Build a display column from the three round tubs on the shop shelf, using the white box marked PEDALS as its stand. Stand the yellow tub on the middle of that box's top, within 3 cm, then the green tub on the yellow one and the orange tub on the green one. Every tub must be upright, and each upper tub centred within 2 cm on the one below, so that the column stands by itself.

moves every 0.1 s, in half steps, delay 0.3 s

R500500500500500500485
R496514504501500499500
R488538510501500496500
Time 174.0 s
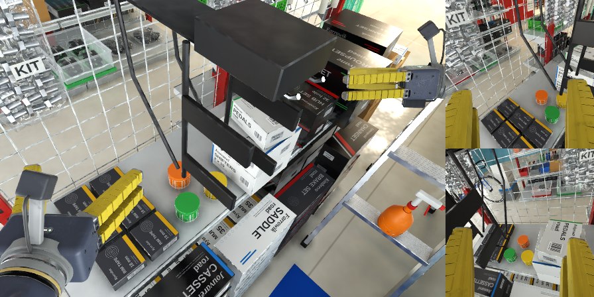C548 R576588376413535535548538579110e711583362 L461594313499530595600501501110e454565171

R482560513503500491500
R478574515504500490500
R476586513505500489500
R476600510505500486500
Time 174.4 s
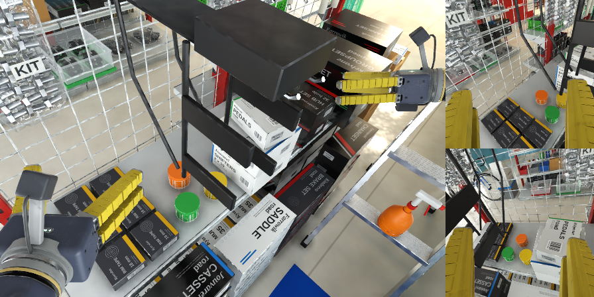C548 R573595378414538536549535580101e709587361 L461594313499530595600501501110e454565171

R476606505505500483500
R475606501507500484500
R476608496507502484500e461560477
R477608492504502484500e461562474
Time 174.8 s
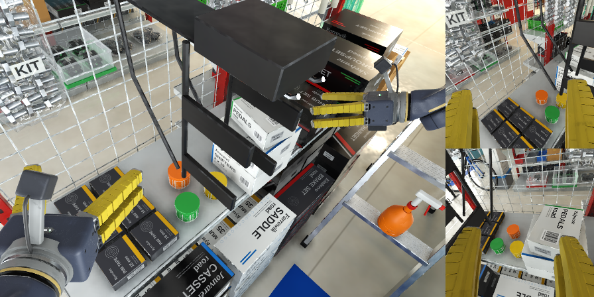C548 R568616380418545537551527581095e702596360 L461594313499530595600501501110e454565171

R477606486504502484500
R477606481504502484500
R477606472504502484500
R475602468502504486500
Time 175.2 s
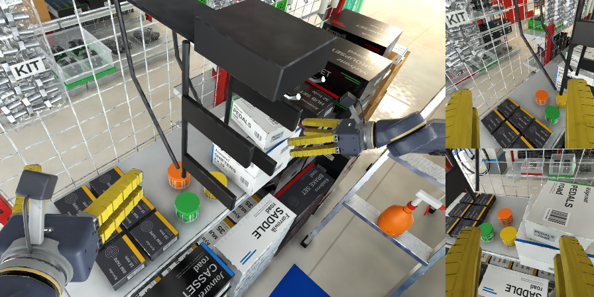C548 R563639378424552539554517582095e694609355 L461594313499530595600501501110e454565171

R472600465501506487500
R467596463501506487500
R459592459501506487500
R452586454500510489500e429562441
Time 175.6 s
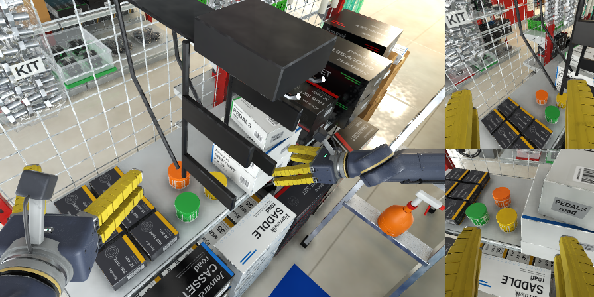C548 R557662372431559542558510581095e684621348 L461594313499530595600501501110e454565171

R440574456501514490500e413564431
R425560459501518493500
R412534479504524496500
R407508508507528498500
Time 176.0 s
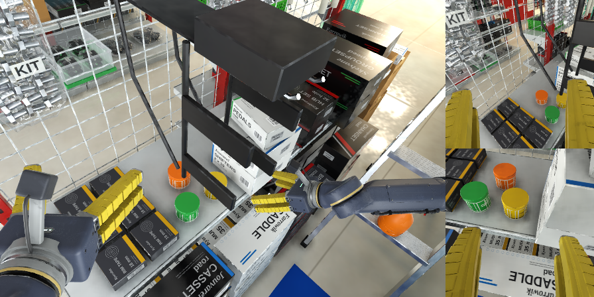C548 R546680363439564547564504577095e668634336 L461594313499530595600501501110e454565171

R420494537507528501500
R445498555506524503500
R467504557504516501500
R480506553504510501500
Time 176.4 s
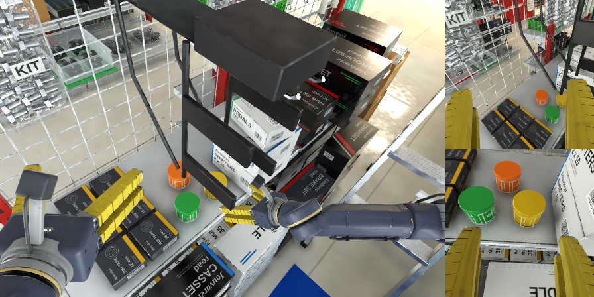C548 R528685363450563560577501564095e644640324 L461594313498531595600501501110e454565171

R492506540503506500500
hold
R500500503
hold
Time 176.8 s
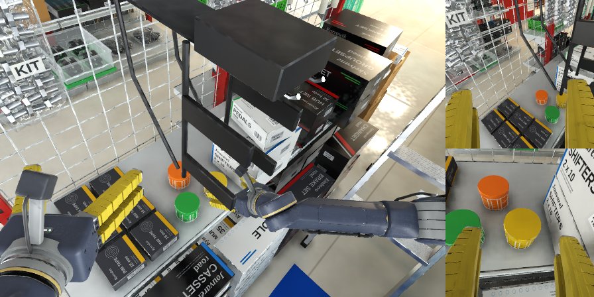C548 R523686374455561565582500557095e634638325 L461594313499530595600501501110e454565171

hold
R495510509
R486528523496500499500
R480542533494500497500
R475548537494500497500
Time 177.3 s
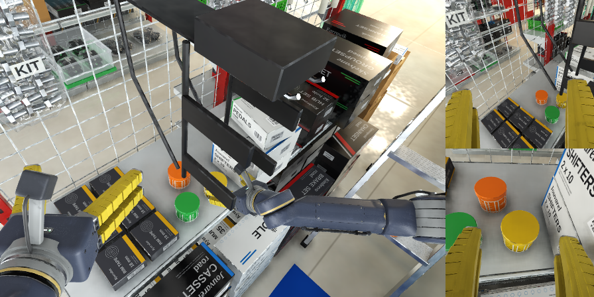C548 R523686374455561565582500557095e634638326 L461594313499530595600501501110e454565171

R477546533494500497500
R477540530496500496487
R479534525496498496500
R484526520
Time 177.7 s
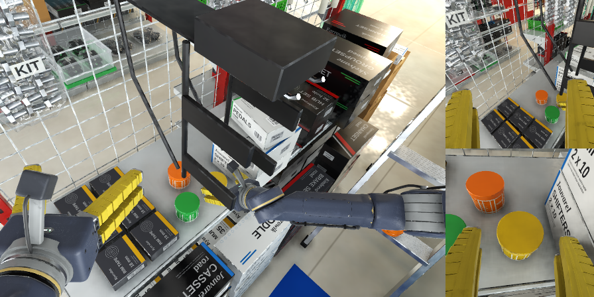C548 R518696381456564563582500557095e624634328 L461594313499530595600501501110e454565171

R489516514497500500500
R496506507
R500500500499500499500
R501500499499500499460
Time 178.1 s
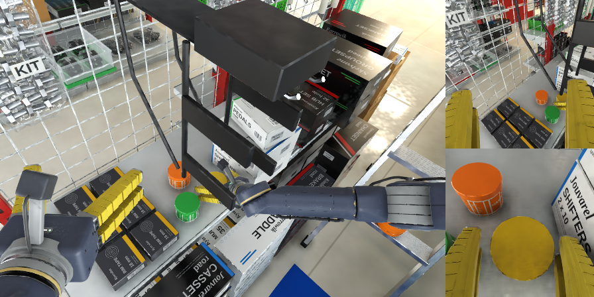C548 R514703386457566562582500557091e616630330 L461594313499530595600501501110e454565171

R500500500500500500460
R500500500500500500460
R499500499500500500490
R499500499500500500490
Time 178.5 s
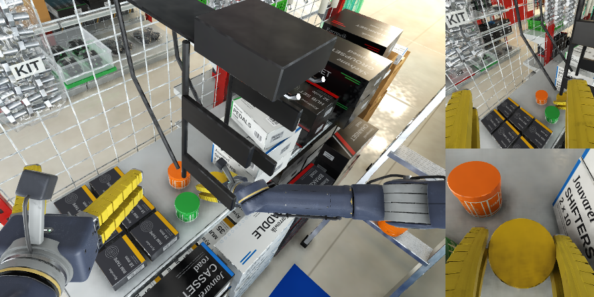C548 R514703387458567561582500557072e616630330 L461594313499530595600501501110e454565171

R499500499500500500490
hold
hold
hold
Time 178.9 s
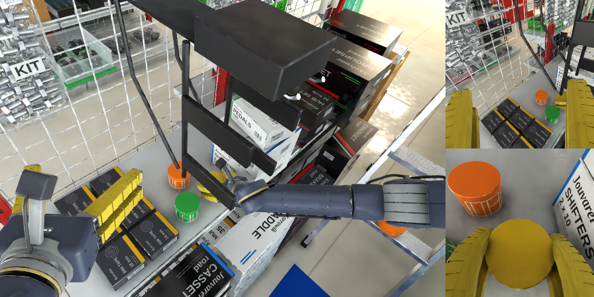C548 R514703387458567561582500557068e615630330 L461594313499530595600501501110e454565171

hold
R500482503
R503464503499496501500
R515462481500492500500
R530472454500492500500
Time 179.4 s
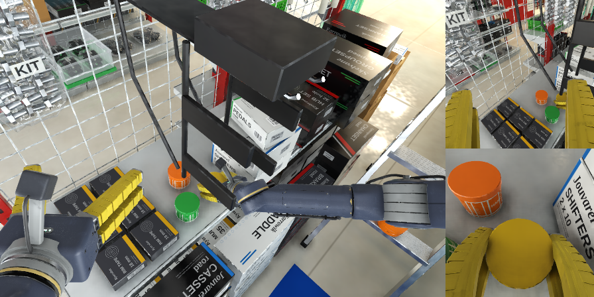C548 R513701387458567561582500557068e616630330 L461594313499530595600501501110e454565171

R542478430501492501500
R550480421500490500500
R559474421500492500500
R563464431500496500500
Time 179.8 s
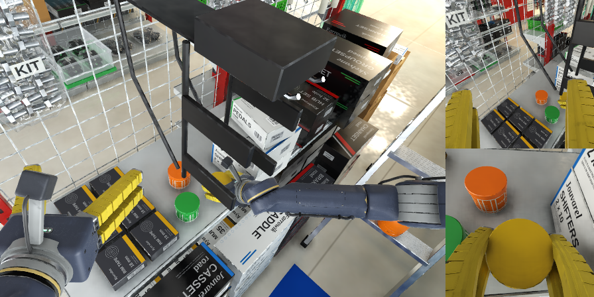C548 R519695378454567558579500562068e629634331 L461594313499530595600501501110e454565171

R572456447500498500500
R578448467
R580440488500502500500
R575434502500504500500
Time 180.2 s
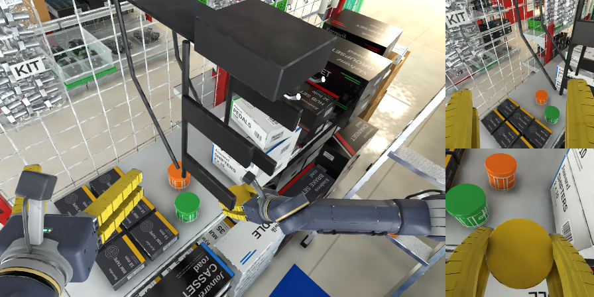C548 R533687363452567556576500565068e648640326 L461594313499530595600501501110e454565171

R567424514
R557416518501504499500e547490509
R547410526
R539408529500504500500
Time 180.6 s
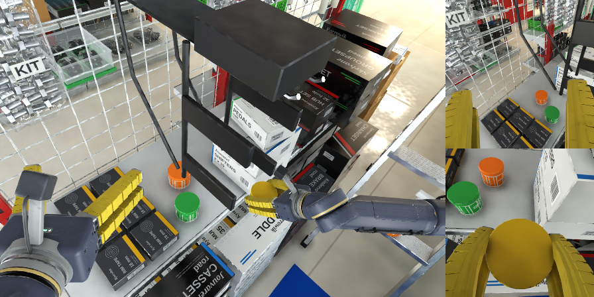C548 R549673362452567556576501564068e664639328 L461594313499530595600501501110e454565171

R531406537500504500500
R522408543
R513410553
R506414561500502500500
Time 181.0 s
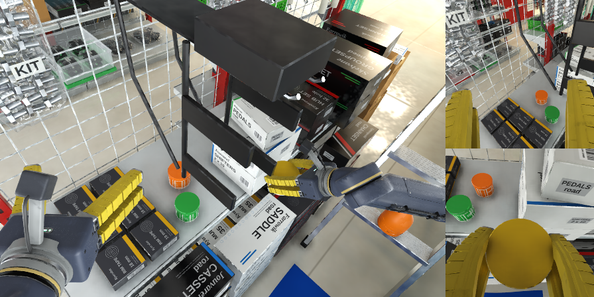C548 R558653368453567557578500563068e670635332 L461594313499530595600501501110e454565171

R496422571e474470547
R488434580500504500500
R481446587501506501500
R477458591501506501500
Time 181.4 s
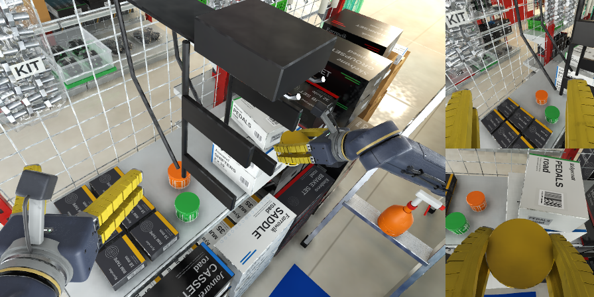C548 R560635381454567558578500562068e666629343 L461594313499530595600501501110e454565171

R474472591500506500500
R472482590500508500500
R475492578501508501500e464478523
R480502567501506501500e472486515
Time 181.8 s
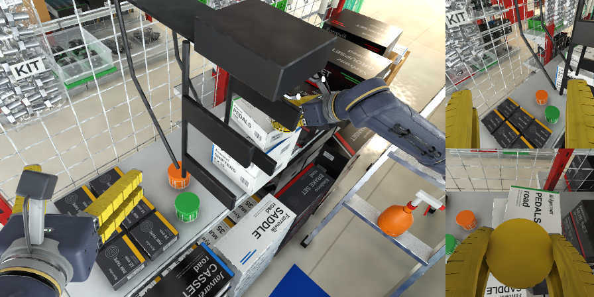C548 R555626400457567560581500559068e659621353 L461594313499530595600501501110e454565171

R483510553503504500500
R487514540503504500500
R492510520
hold
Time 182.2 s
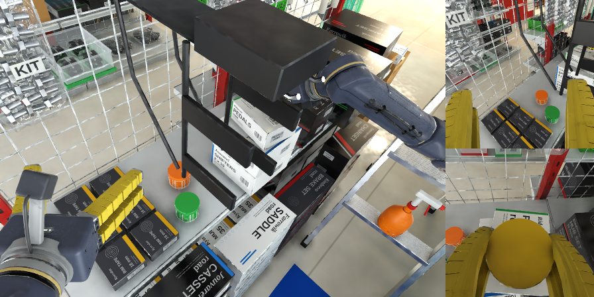C548 R550626415459567562584500555068e652617357 L461594313499531595600501501110e454565171

hold
hold
R501514501
R501526501
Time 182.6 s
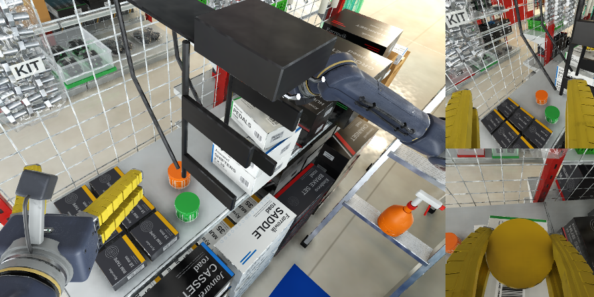C548 R549628418460567563584500554068e651616358 L461594313499530595600501501110e454565171

R500528500
R500522500
R501520499
R500516497500500500524
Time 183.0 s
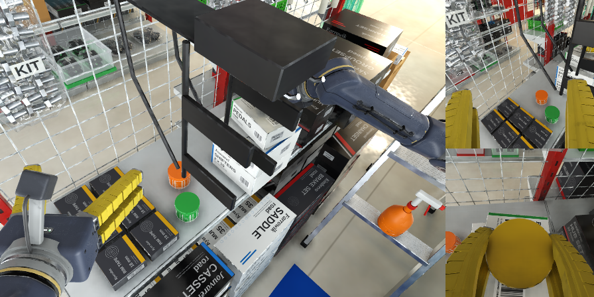C548 R549632418460567563584500554068e652617357 L461594313499530595600501501110e454565171

R499508499
hold
hold
hold
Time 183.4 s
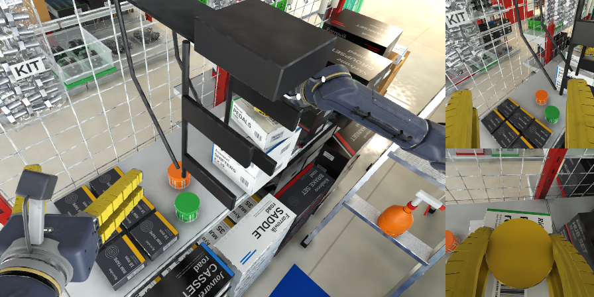C548 R549635418460567563584500554068e652618356 L461594313499530595600501501110e454565171

hold
hold
hold
R510482484
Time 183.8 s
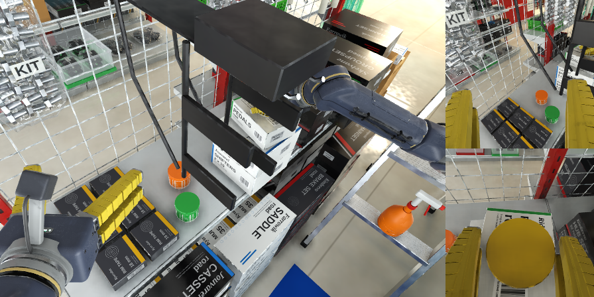C548 R549635418460567563584500554095e652618356 L461594313499530595600501501110e454565171

R520462470
R527448460499500501500
R530442454e514506494
R535444443499498499500
R538460428496496496500
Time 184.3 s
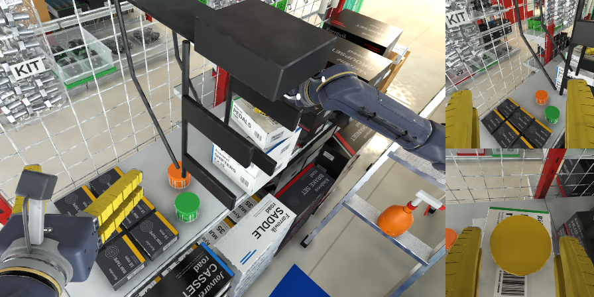C548 R552630413460566563584500554095e655618356 L461594313499530595600501501110e454565171

R531504421491494492500
R517552422487492490500e512530467
R505582428486492489500
R497592436486492489500
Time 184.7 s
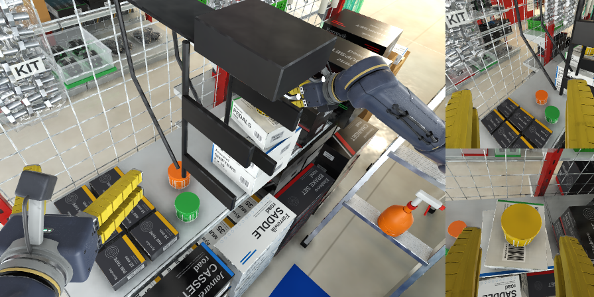C548 R559620400459568561583500556095e660621353 L461594313499530595600501501110e454565171

R492594442487492490500
R486596445488494492500e501528465
R482596447490494493500e496530460
R479594450491492495500e495528462
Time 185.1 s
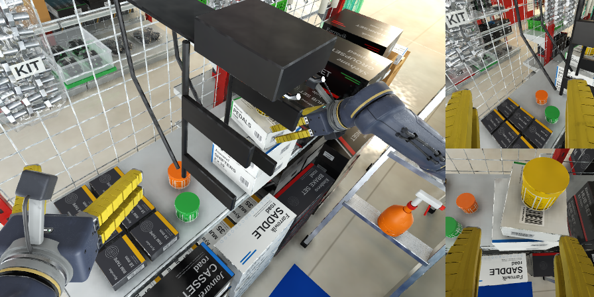C548 R560637385461577551579500561095e662627346 L461594313499530595600501501110e454565171

R473594450494492497500
R468592450496494499500
R461588451499494501500
R456584450502492504500
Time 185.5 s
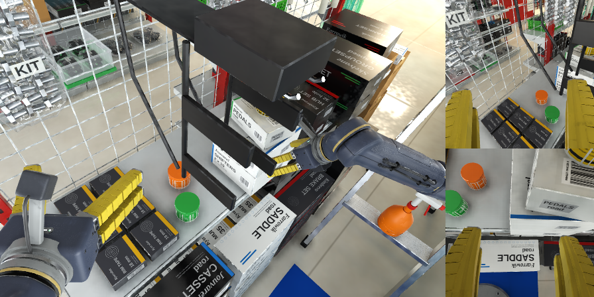C548 R556658374462582544576500565095e661633337 L461594313499530595600501501110e454565171

R445576448504490507500
R432564449507490510500
R417544454512490514500e451518464
R404526461516488515500
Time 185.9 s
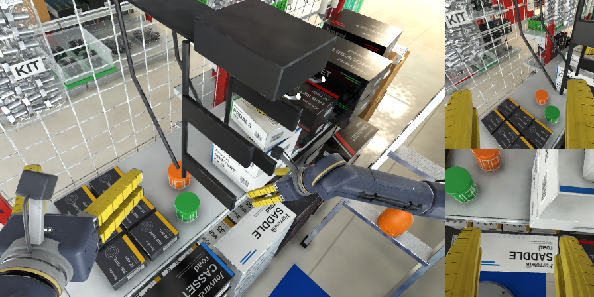C548 R547677363459581541573501569095e656638331 L461594313499530595600501501110e454565171

R399508473517488517500
R398498485516490518500
R407496499513492515500
R421498510510494510500
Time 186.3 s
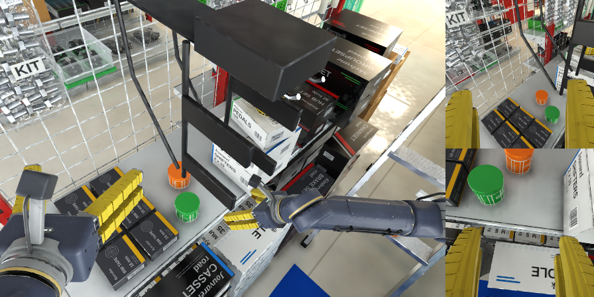C548 R528686353449573545567501575095e643640325 L461594313498530595600501501110e454565171

R438500516506496506500
R452500515503498506500
R473498511
hold
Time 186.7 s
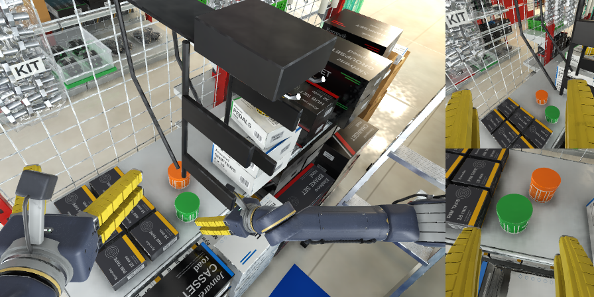C548 R510686354441564548563500578095e629638324 L461594313498531595600501501110e454565171

R499498501
hold
R497502503
R486516512499500499500
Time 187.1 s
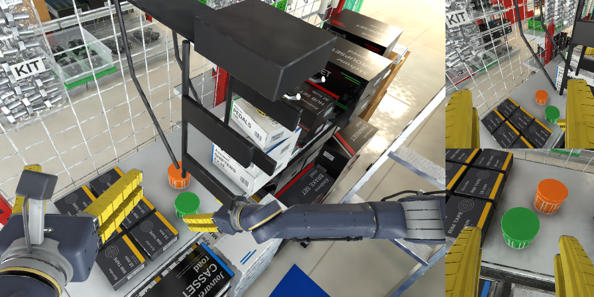C548 R505686355439563548562500578095e626637325 L461594313499530595600501501110e454565171

R472532523
R464542529497500497500
R464546532
R468544530498500496500
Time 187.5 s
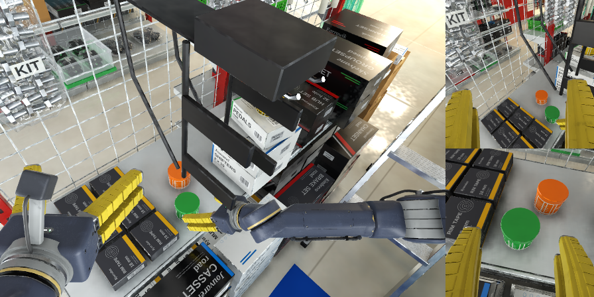C548 R503689357439563548562500578095e622635325 L461594313499530595600501501110e454565171

R472540526497500494487
R479532522
R488524519
R496514510499500499500
